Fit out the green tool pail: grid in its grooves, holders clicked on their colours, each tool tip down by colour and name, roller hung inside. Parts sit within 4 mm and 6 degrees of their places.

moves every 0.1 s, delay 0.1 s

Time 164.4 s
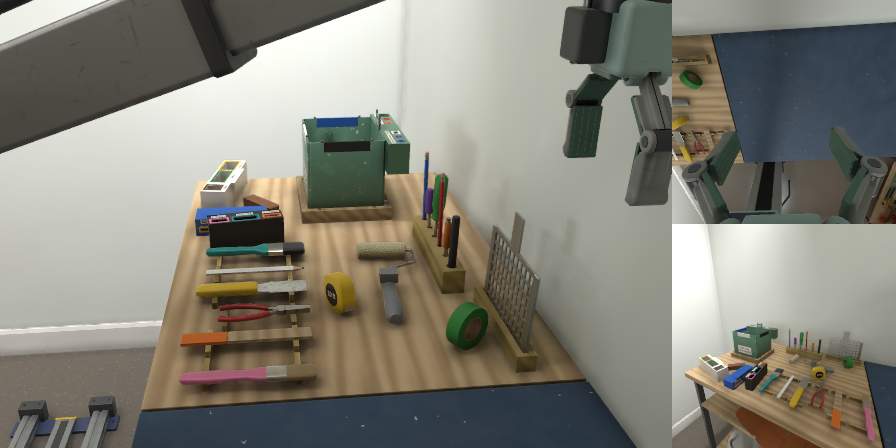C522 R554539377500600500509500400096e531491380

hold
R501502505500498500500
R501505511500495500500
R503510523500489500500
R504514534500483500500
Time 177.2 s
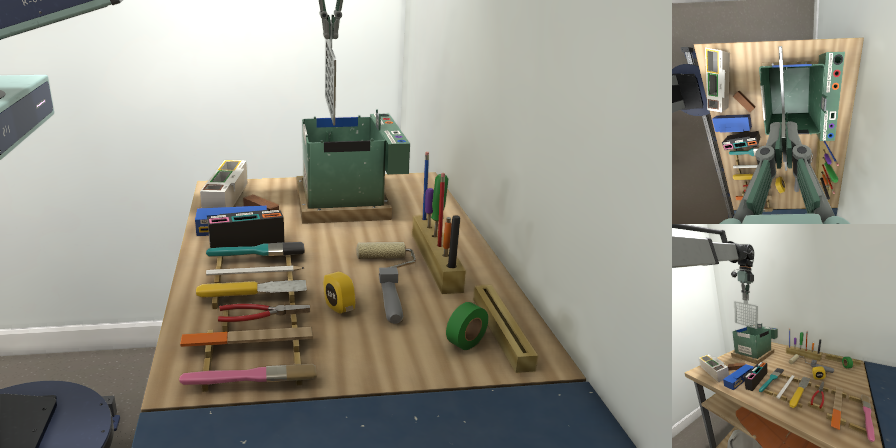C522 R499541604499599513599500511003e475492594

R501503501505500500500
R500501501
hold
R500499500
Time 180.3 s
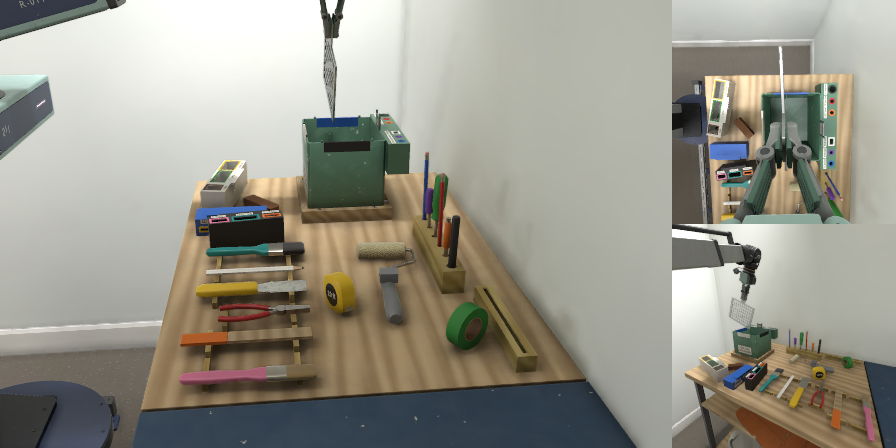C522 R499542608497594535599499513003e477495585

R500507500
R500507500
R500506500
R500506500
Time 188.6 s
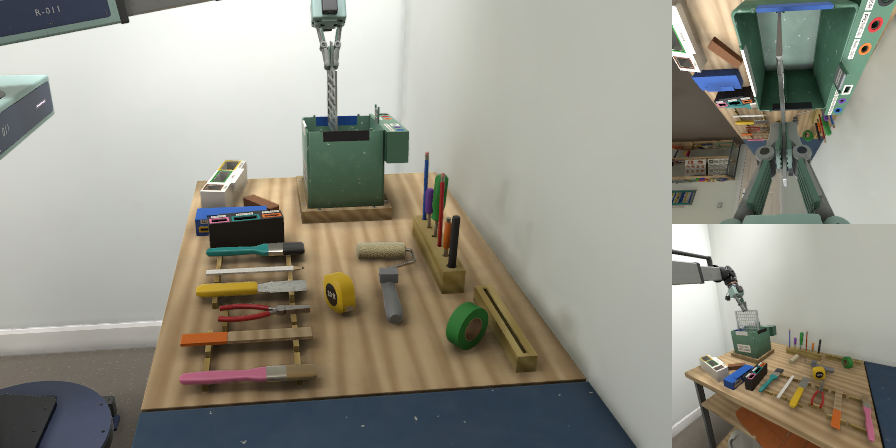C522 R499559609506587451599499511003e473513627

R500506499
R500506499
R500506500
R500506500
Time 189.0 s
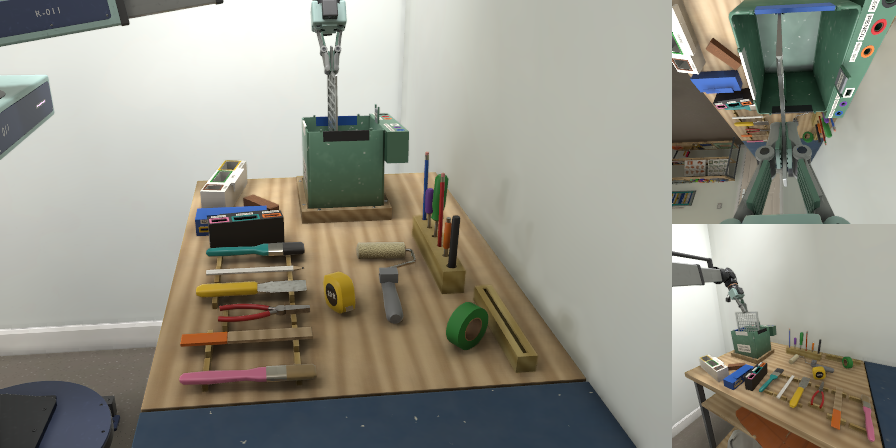C522 R499561609506587451599499511003e473515627

R500506499
R500506499
R500504499
hold
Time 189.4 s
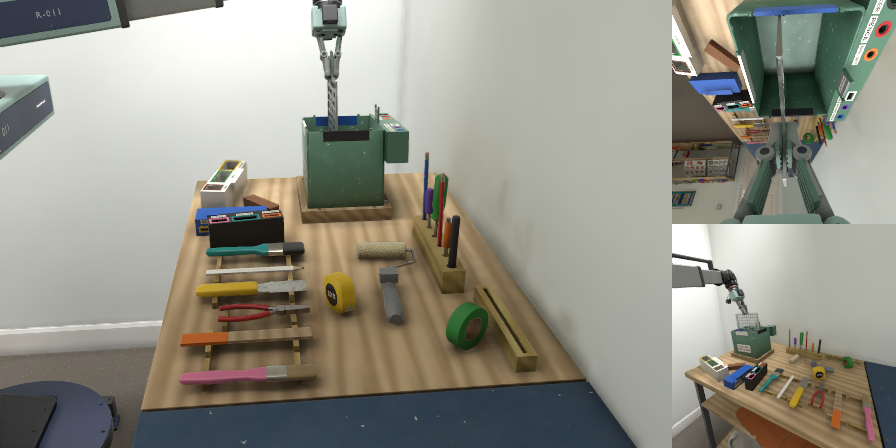C522 R499563608506587451599499511003e473517627

hold
hold
R500506500
R500514499
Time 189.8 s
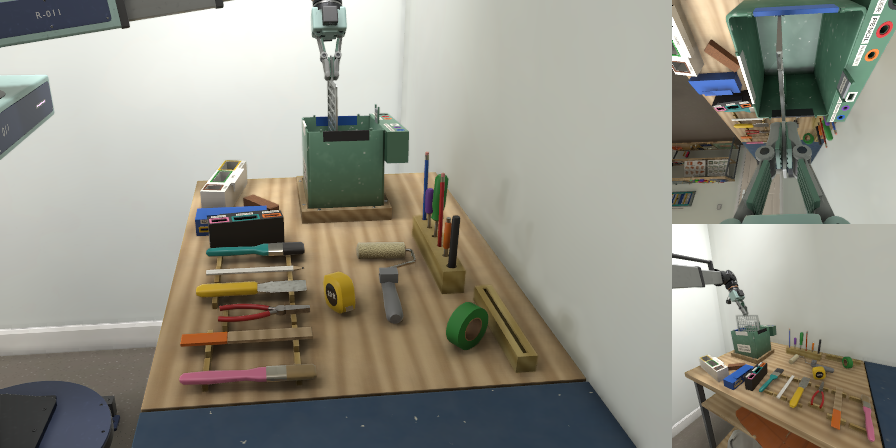C522 R499564608506587451599499511003e473517627

R500525498
R500532497
R500537497
R500538496
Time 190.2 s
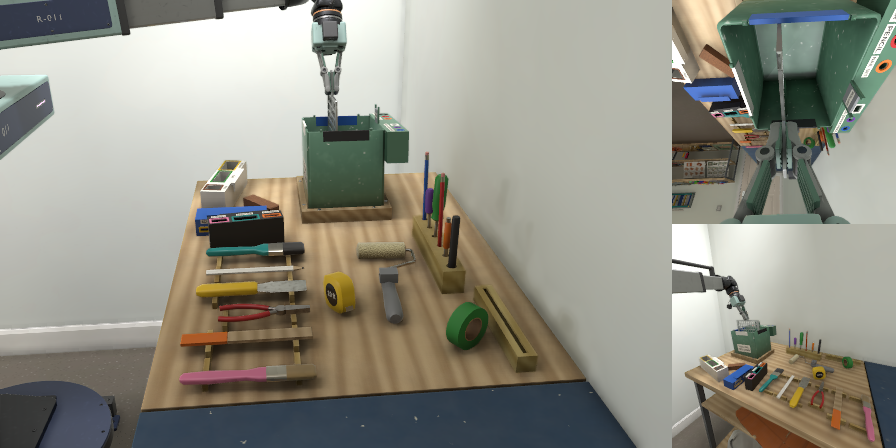C522 R499573607506587450599499511003e473523626

R500538496
R500536496
R500530497
R500524498
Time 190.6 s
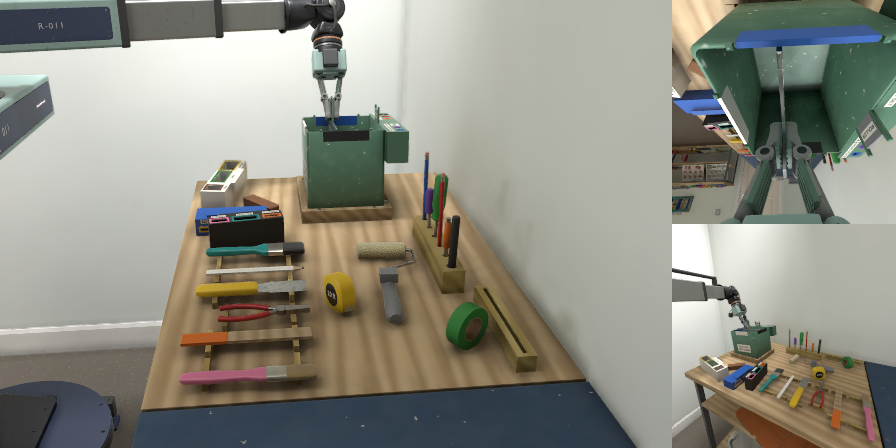C522 R499588606506587451599499511003e472538625

R500517499
R500513499
R500511499
R500509499
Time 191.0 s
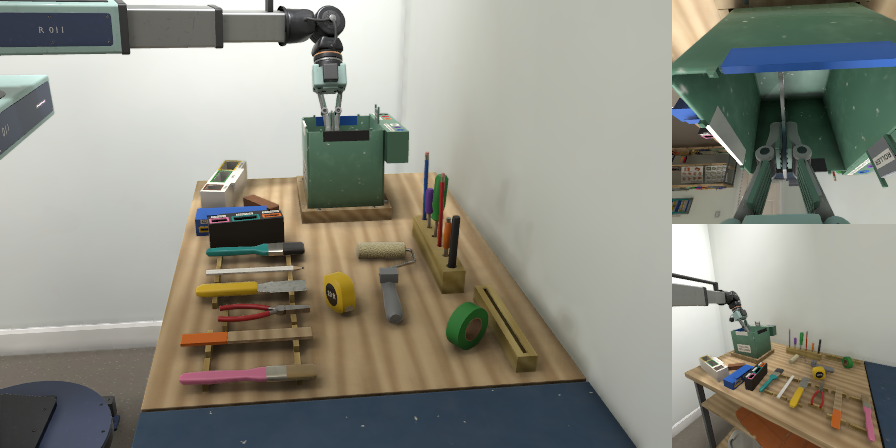C522 R499593605506587450599499511003e473543624

R500506500
hold
hold
R500503502500500501500
R500504500501500501500
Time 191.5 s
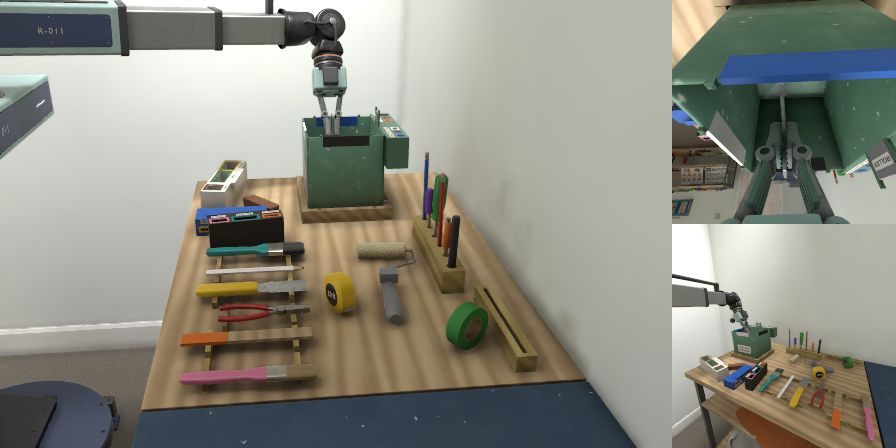C522 R499594604506587451599499510003e473543623

R500504499502500501500
R500503498503500500500
R500503498
R501502498502500500500
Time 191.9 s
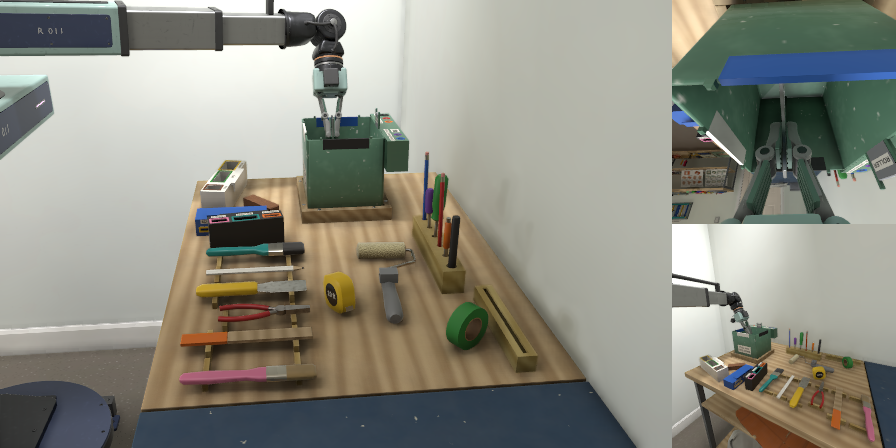C522 R499595603505588453599499510003e473543620

R501501497502500501500
R501501497502500501500
hold
hold
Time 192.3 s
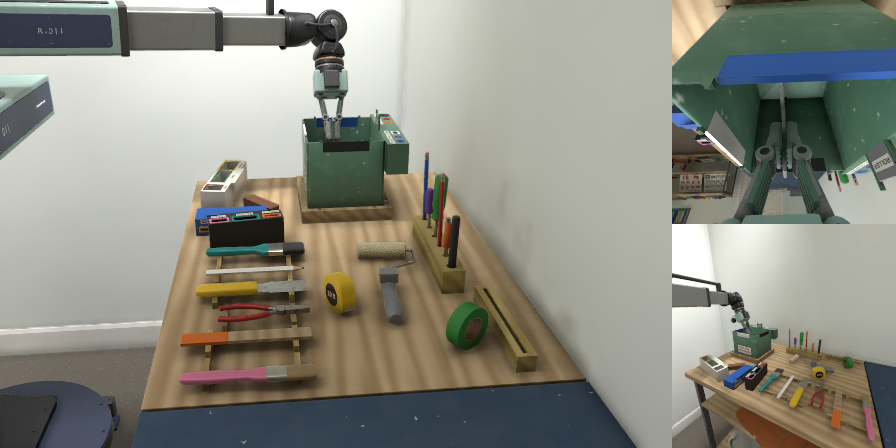C522 R499595602504590456599500510003e473543618

hold
R500500500500500500510
R500500499501500500508
hold
hold
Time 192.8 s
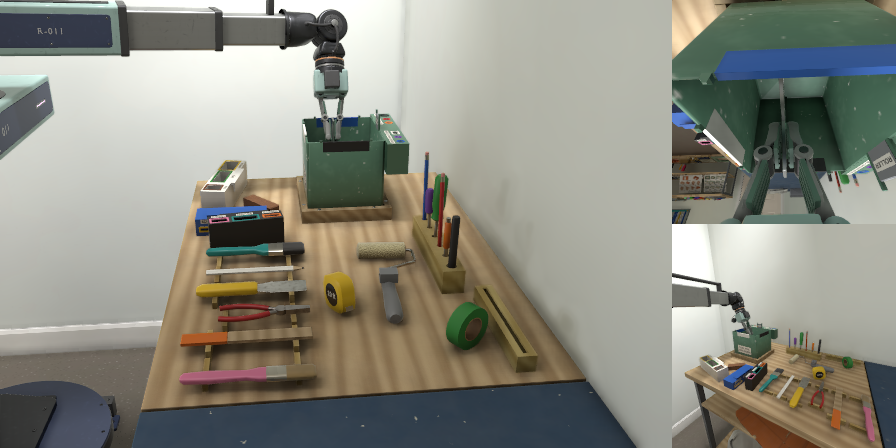C522 R500595601504590456600500510014e473543618

R500499501
R500493501
R500485500
R500474500
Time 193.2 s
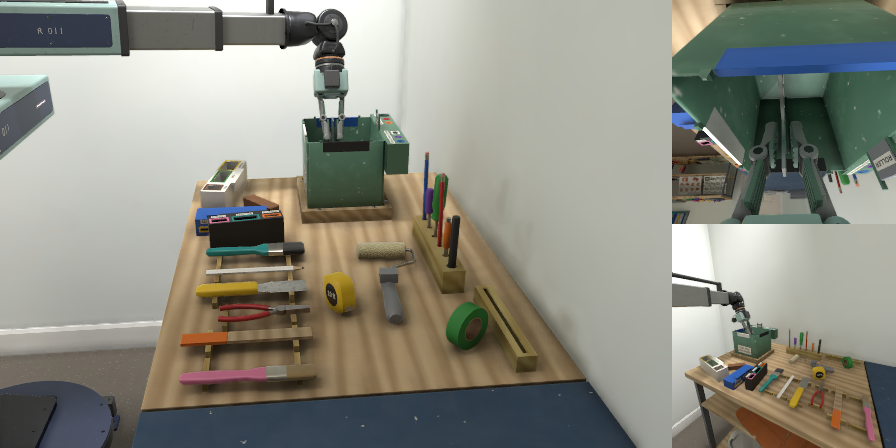C522 R500594602504590457600500510014e473541618

R500467498500501500500
R500465491501505499500
R501467481502510498500
R501474466505518496500
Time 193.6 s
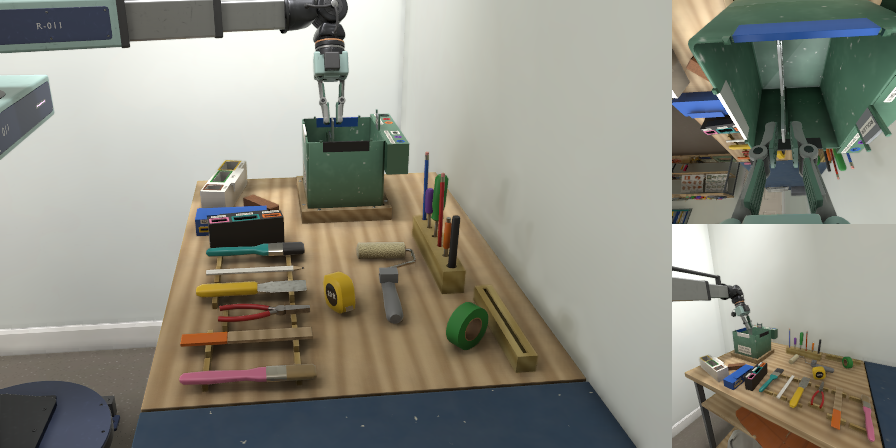C522 R500583600504590457600499507014e474530615

R501481453507525495500
R495492447509530494500
R487501447509533494500
R474515453509533493500
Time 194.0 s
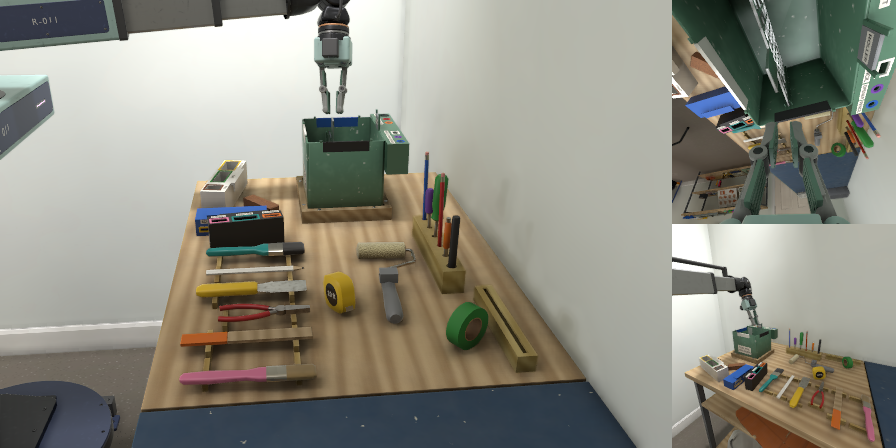C522 R500576586498593464598494481014e476525601

R464526458509533493540
R456534462509532493540
R453537464509532494540
R452539465509532494540
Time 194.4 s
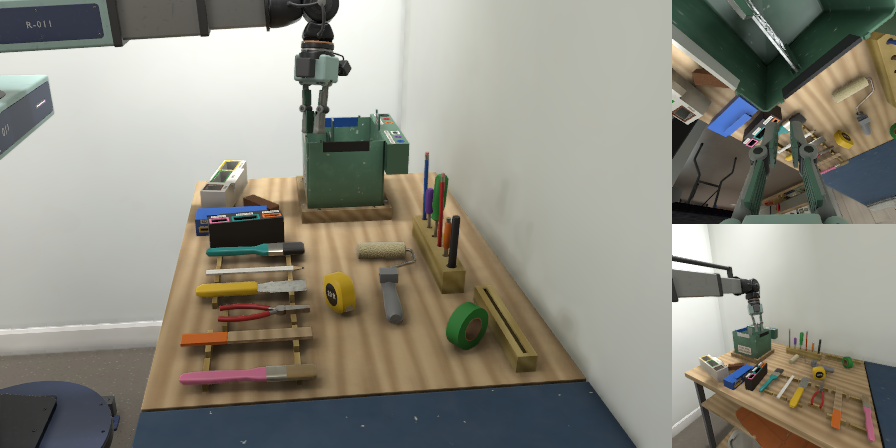C522 R486586569494597478578491438020e462532576

R452539466509532494527
R452539466509531494500
R454537468509529494500
R460533471508526495500
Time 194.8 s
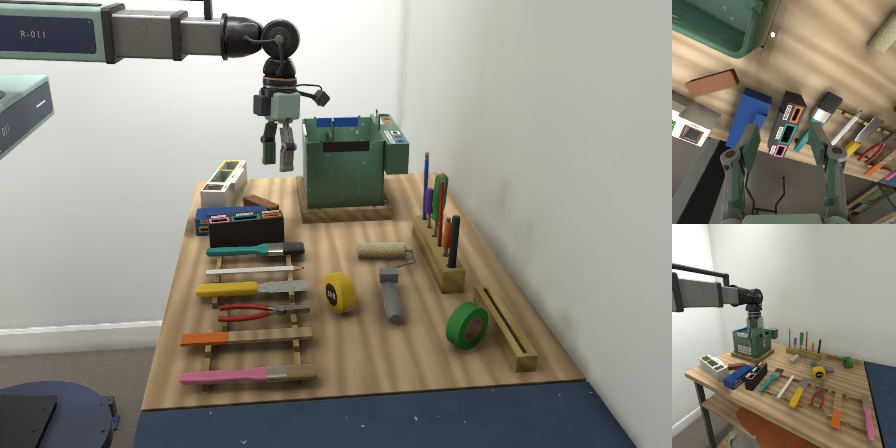C522 R471598558495599490552494415056e449541564

R468528477506522496500
R479523485504514497500
R489518492502507498500
R496512497
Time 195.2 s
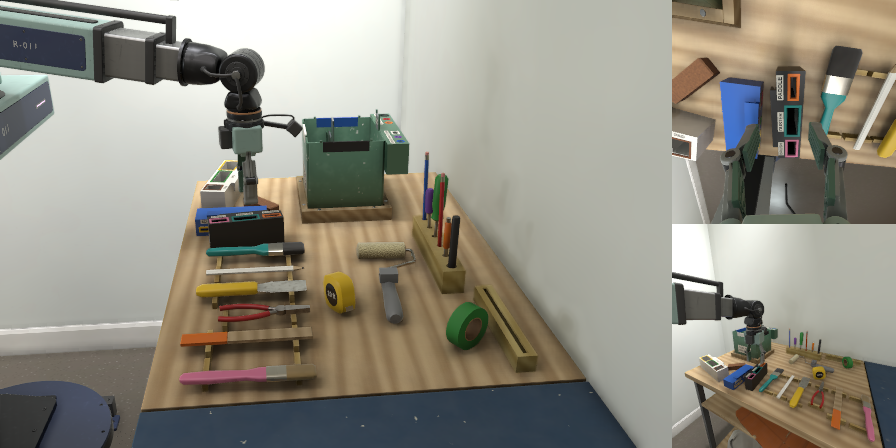C522 R458610549500600500525500403056e433550551

hold
hold
hold
R500505500
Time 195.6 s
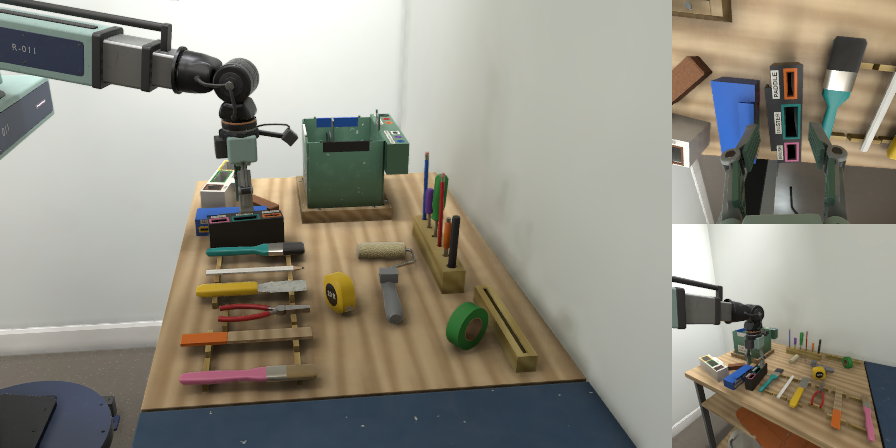C522 R458612548500600500524500403056e433551551

R500511500
R501518500
R501522499
R501521499499500500500
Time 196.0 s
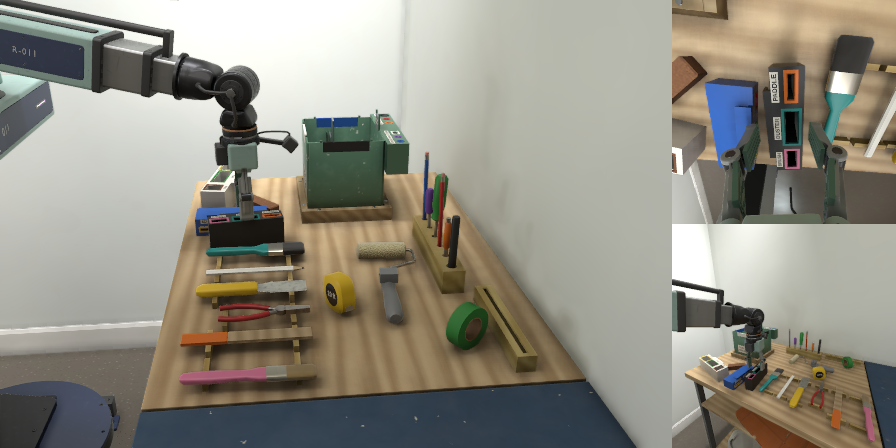C522 R458617548500600500524500403056e433554551

R500517499
R500509500
R500504500500500500460
R500501500500500500460
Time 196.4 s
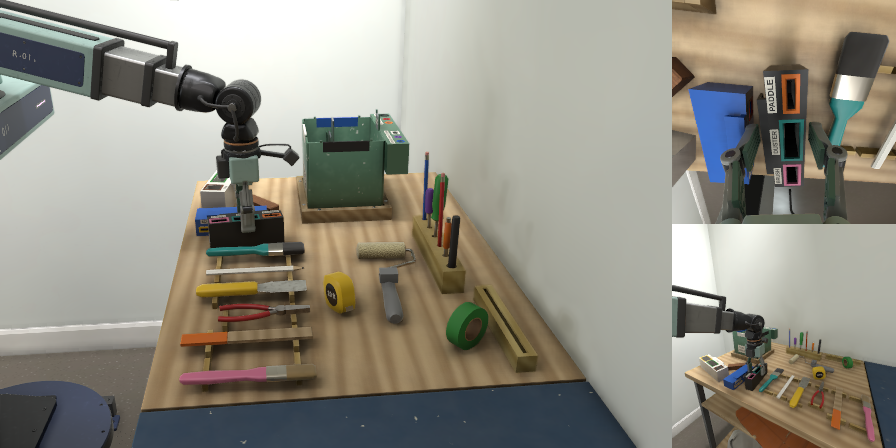C522 R458622548500600500524500403056e434559551

R500500500500500500460
R500500500500500500460
R500500500500500500490
R500500500500500500490
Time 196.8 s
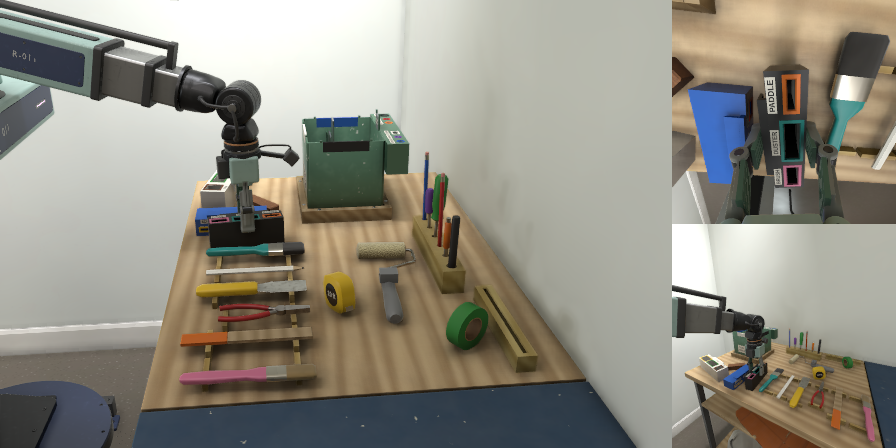C522 R458622548500600500524500403043e434560551

R500499500500500500490
R500493500
R501485500
R505476503500501500500
R511469506
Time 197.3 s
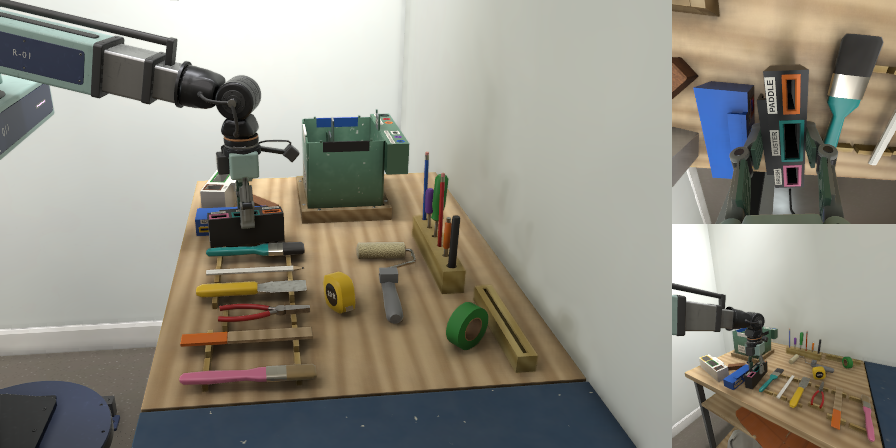C522 R458618548500600500524500403043e434556551

R524465512500502500500
R536462518500503500500
R546461523500504500500
R550460525500504500500
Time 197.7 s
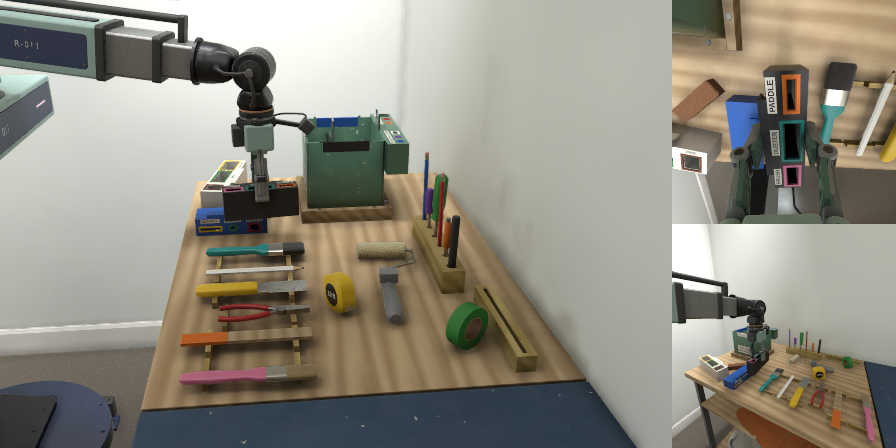C522 R469604554500600499521499402043e445545556

R551459525500504500500
R551459525501504500500
R551459526501504500500
R551460526500504500500
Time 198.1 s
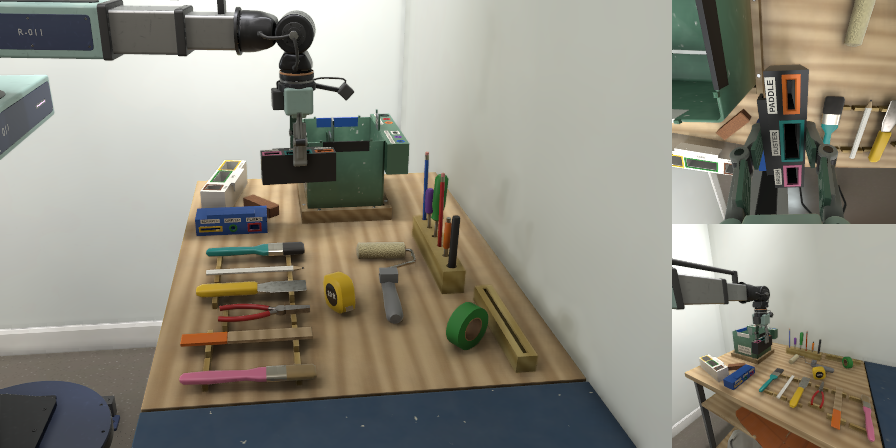C522 R488590563500600500516500401043e463533563

R549465525500504500500
R546472523500504500500
R536491517500503500500
R525509512500502500500
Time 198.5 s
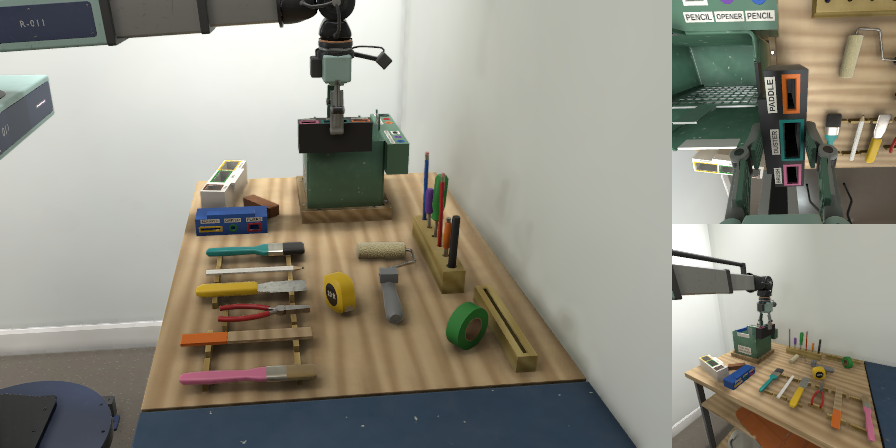C522 R504579571499600499511499401043e480524570

R512520506
R505519502
R501512501
R500506500
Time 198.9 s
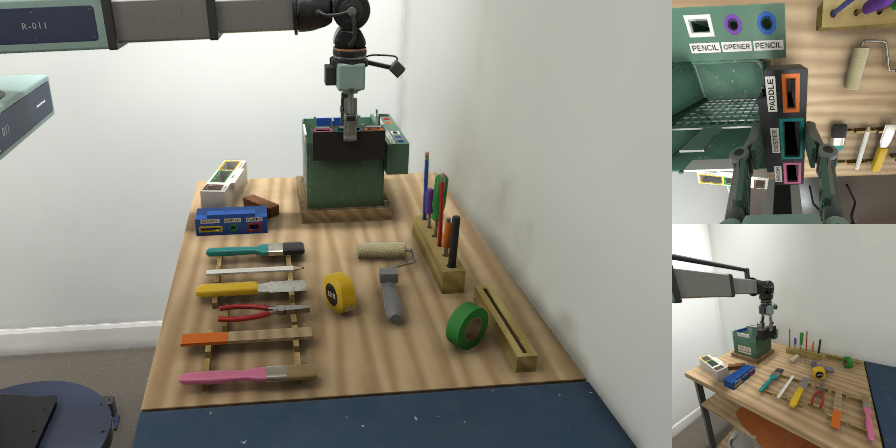C522 R507586573499600499510499401043e483529572

hold
hold
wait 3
R499500502
R499502504500501499500
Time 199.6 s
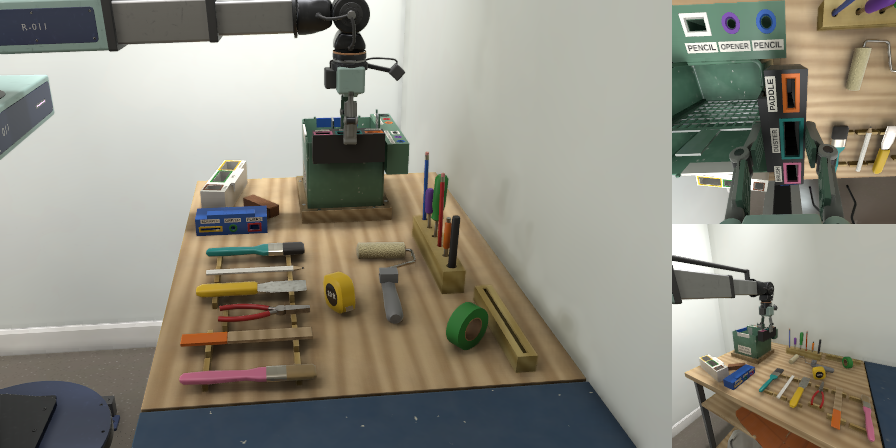C522 R507586573499600499510499401043e483530572

R499504504
R499505503
R500506501
R500506500
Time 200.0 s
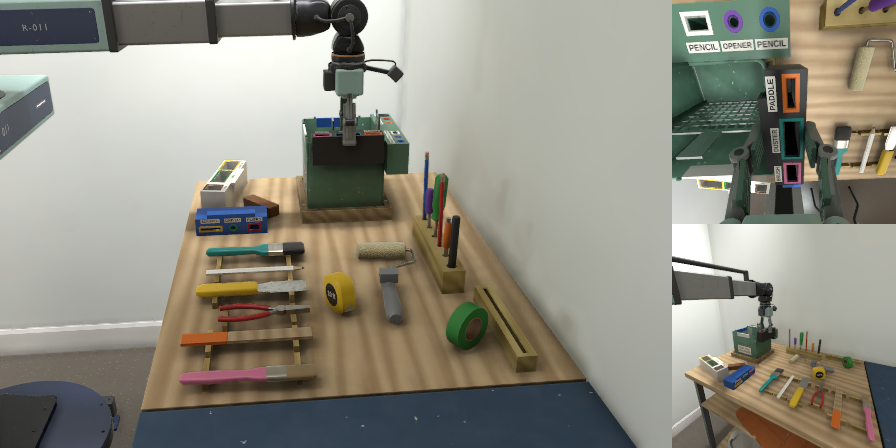C522 R507588574500600499509499400043e482531573

R500507500
R500507500
R500507500
R500506500
